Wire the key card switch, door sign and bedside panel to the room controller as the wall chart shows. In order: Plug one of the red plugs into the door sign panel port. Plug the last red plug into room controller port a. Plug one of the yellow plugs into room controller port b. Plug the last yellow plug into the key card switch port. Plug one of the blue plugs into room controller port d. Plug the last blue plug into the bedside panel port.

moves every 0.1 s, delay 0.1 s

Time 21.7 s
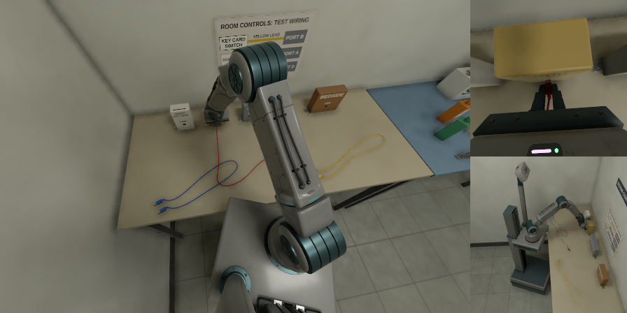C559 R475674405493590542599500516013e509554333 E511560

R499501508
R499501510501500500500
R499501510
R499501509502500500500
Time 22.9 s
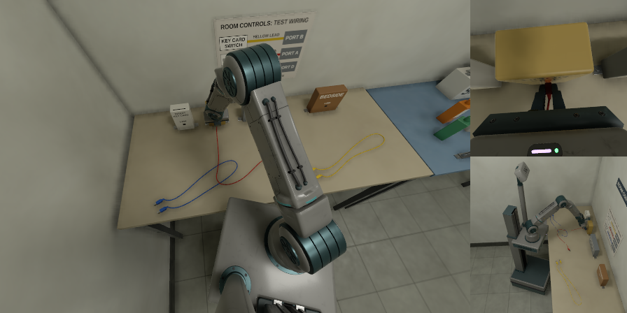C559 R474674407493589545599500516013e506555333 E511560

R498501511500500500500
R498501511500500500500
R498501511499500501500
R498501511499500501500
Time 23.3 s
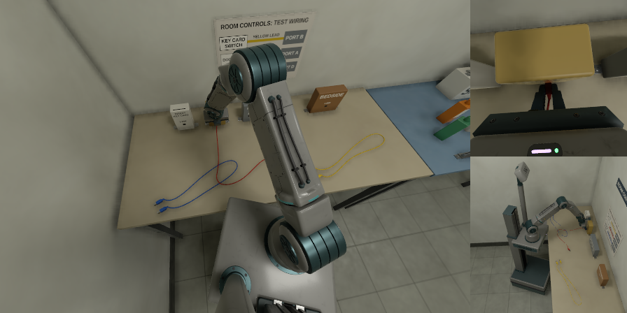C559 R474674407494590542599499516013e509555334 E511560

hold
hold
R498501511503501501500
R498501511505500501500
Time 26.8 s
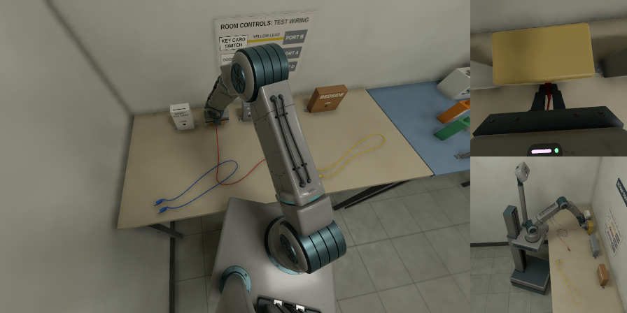C559 R474675407493591542599500516013e510555334 E511560

R499501509503500501500
R499502509504500501500
R498502509505500501500
R498502509505500501500
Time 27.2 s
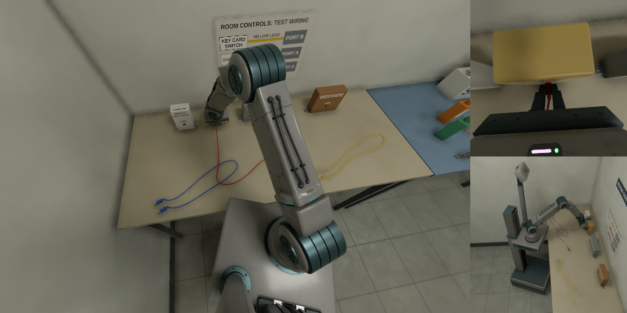C559 R474675408493590543599500516013e509555334 E511560

hold
hold
hold
R499501507501501501500
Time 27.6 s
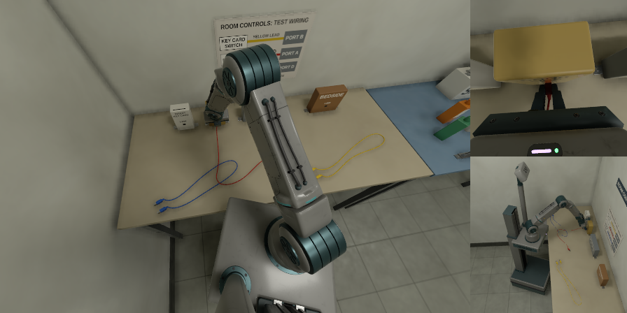C559 R474675407493589545599500516013e506555333 E511560

R500500504499501501500
R500500501498500500500
R501499499498500500500
hold
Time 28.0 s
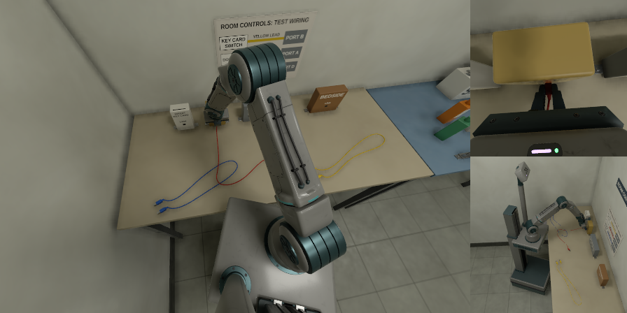C559 R474675406493590543599500516013e509555333 E511560

hold
hold
R501500501500500500513
hold
hold
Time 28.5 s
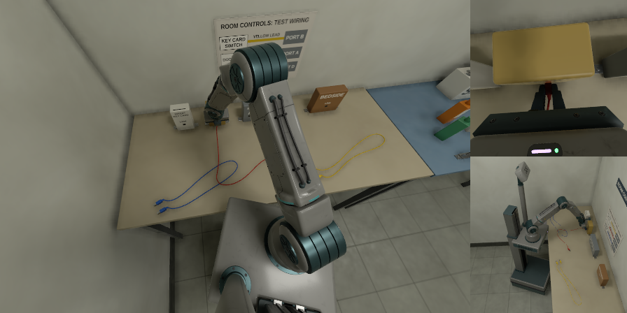C559 R475675407493590542599500516013e510555333 E511560

hold
hold
hold
hold
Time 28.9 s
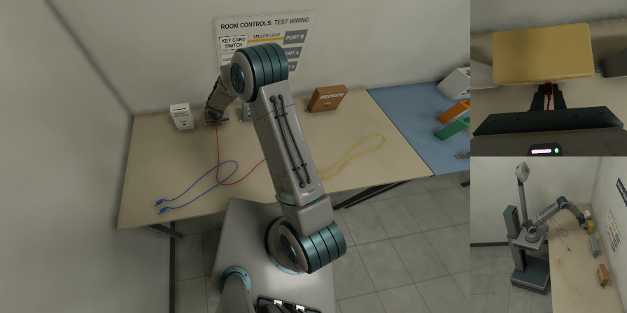C559 R475675407493590542599500516026e510555334 E511560

hold
R499498499
R500490495
R503480490500501500491e508483490
R514473481500505500500e510474482
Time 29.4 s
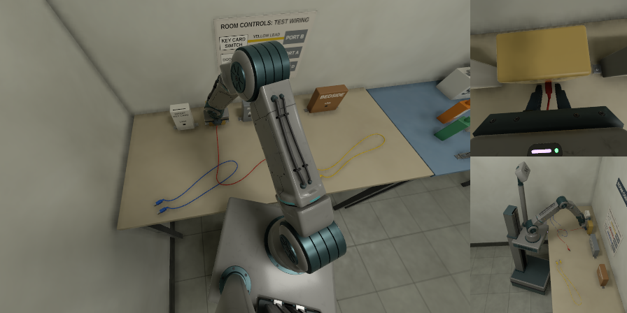C559 R475672405493590542599500516021e510553332 E511560

R528473474499511499500
R543483470499517497500
R553494469499522495500
R558501470498524491500
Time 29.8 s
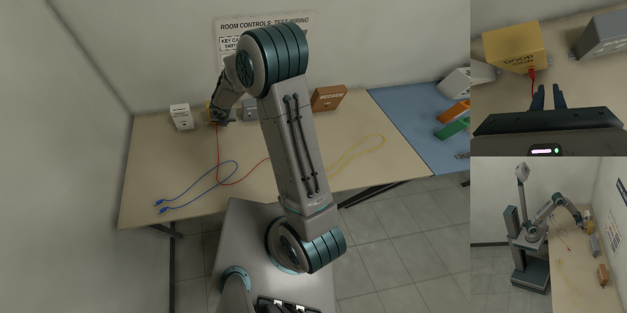C559 R488663395503591542600498498017e512542323 E511560

R559502470497525488500
R559504469496525487500
R558505469495525487500e497501500
R557507469494525486500e499505506
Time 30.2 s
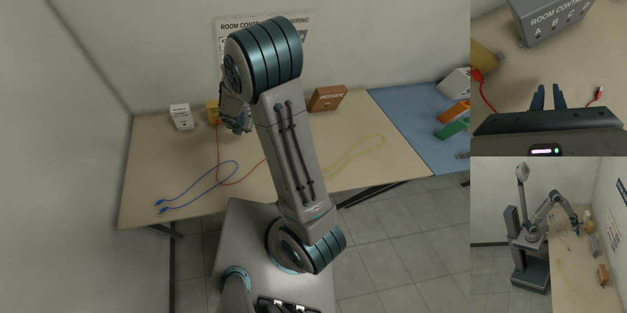C559 R512665382530590532591482464017e508539316 E511560

R555510469494525487500e499510511
R551516470493522488500
R547520472493517489500
R535519480495512493500
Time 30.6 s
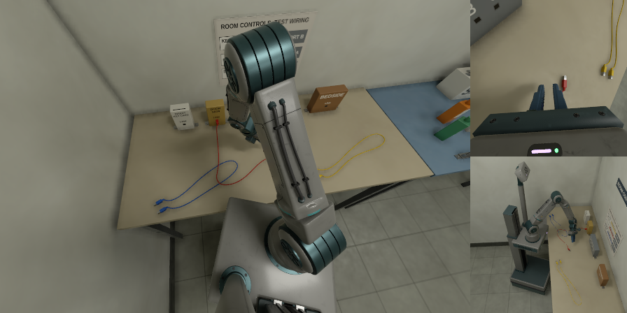C559 R534670369553584510570463439017e508542320 E511560

R522514486498507497500
R511507493
hold
hold
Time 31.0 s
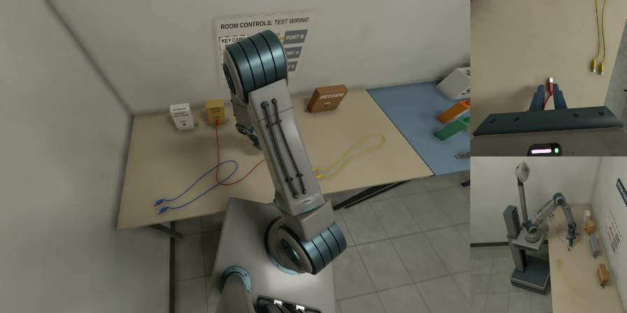C559 R543675364557582503563458435017e507547325 E511560

hold
hold
R502507498499501500500
R505513496
R507516495
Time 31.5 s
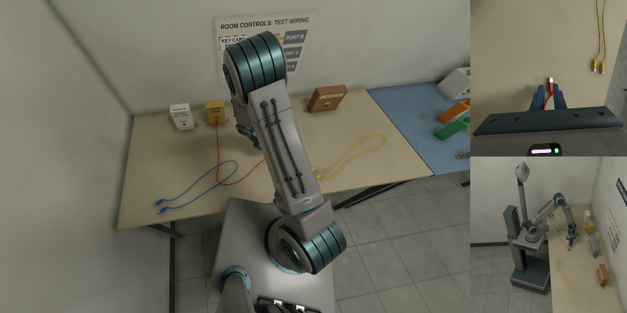C559 R543676364557582502563458435017e507547326 E511560

R507515494500501501500
R504513496
R502511498500500500500
R501507499
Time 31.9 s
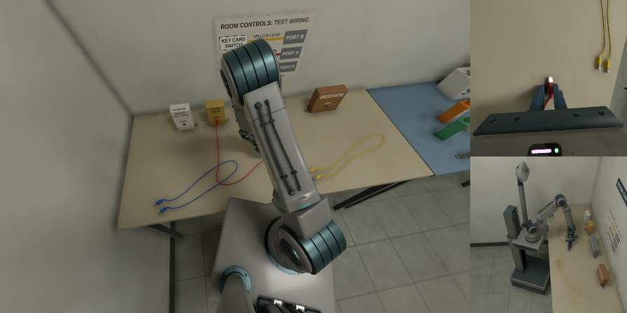C559 R545682362557582501562458434017e505552329 E511560

R503506497
R504506496
R505506495
R504507496
